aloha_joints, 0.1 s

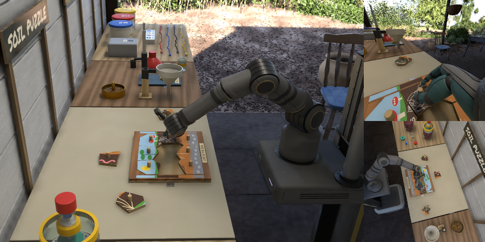R joints -30 45 -32 95 144 -61 1, 507 -136 891, 46 -51 -73, -75 -66 -1, 15, tips 13 20 104, 12 59 106, 6 36 62. Torso joints 522. Base. Camera 556 1181 1630, -6 -88 -46, -100 5 3
[-0.518, 0.793, -0.558, 1.665, 2.515, -1.058, 0.014, 0.18, 0.013, 0.020, 0.104, 0.012, 0.059, 0.106, 0.006, 0.036, 0.062, 0.522, 0.000, 0.000, 0.000]

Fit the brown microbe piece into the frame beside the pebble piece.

[-0.490, 0.632, -0.589, 1.797, 2.405, -0.931, -0.132, 0.18, 0.013, 0.020, 0.104, 0.012, 0.058, 0.106, 0.006, 0.036, 0.062, 0.522, 0.000, 0.000, 0.000]
